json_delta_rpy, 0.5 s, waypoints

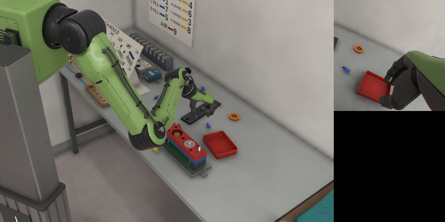R 448 -402 186, 4 -3 -100, 66 -75 5, 31, tips 15 24 125, 24 69 126, 6 70 125, -10 41 66. Base. Camera -690 -752 1085, 73 32 -60, 42 -91 2

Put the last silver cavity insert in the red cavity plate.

{"arm": {"position": {"x": 185.6, "y": -31.6, "z": 20.0}, "rotation": {"roll": 6.6, "pitch": 1.5, "yaw": -1.5}, "thumb": {"thumb_x": -0.1, "thumb_y": 0.3, "thumb_z": 0.0}, "index": {"index_x": -0.1, "index_y": -0.5, "index_z": -0.3}, "middle": {"middle_x": 0.0, "middle_y": 0.1, "middle_z": 0.0}, "ring": {"ring_x": 0.0, "ring_y": 0.0, "ring_z": 0.1}}}
